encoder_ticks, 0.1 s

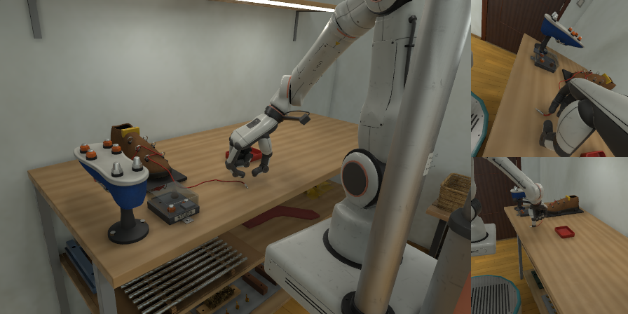R joints 15 1 132 29 65 -135, 442 35 22, 1 -1 -100, 30 95 -1, 8, tips 24 45 155, 25 88 157, 9 62 106, -14 57 94, -30 56 85. Torso joints 390. Base. Camera -253 597 445, 75 -55 -37, -58 -82 4
2217,2055,3548,2374,2785,509,8,24,45,155,25,88,157,9,62,106,-14,57,94,-30,56,85,390,0,0,2048

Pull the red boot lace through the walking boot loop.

2210,2055,3560,2396,2764,507,8,24,45,155,25,88,156,9,62,106,-14,57,94,-30,56,85,390,0,0,2048
